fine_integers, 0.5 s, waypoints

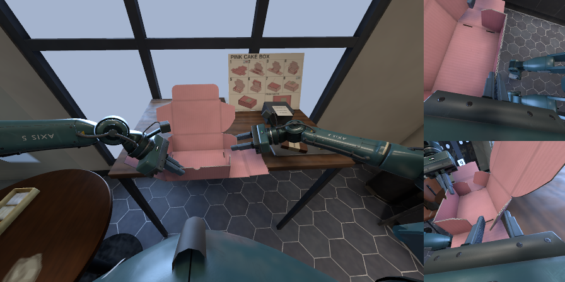R 502 -138 890, 22 90 -37, 97 -23 -1, 43. L 389 61 899, -3 -61 -79, -100 4 0, 3. Base. Head -6 42. Camera 112 -9 1262, 74 -8 -67, -11 -99 0
50231,-13843,88997,-16883,-13227,-11371,4267,38851,6132,89855,17994,-18720,6103,275,0,0,0,-1060,7322

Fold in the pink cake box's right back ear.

49591,-7915,87591,-16794,-13331,-11316,4238,38853,6098,89835,17968,-18728,6071,0,9,10,0,-1060,7317
